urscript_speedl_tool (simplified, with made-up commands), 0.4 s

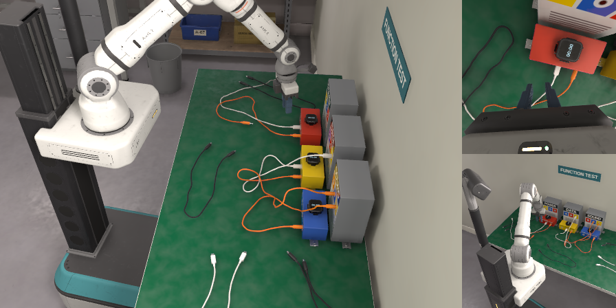R 193 1011 1336, 8 100 2, 22 0 -98, 25. Base. Camera 1090, 0 68 73, 100 0 0

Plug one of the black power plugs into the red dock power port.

speedl(in_tool([-0.027, -0.186, 0.005, 0.11, -0.05, -1.35]), a=5)
rq_move(196)
set_base([0.000, 0.000, 0.000])
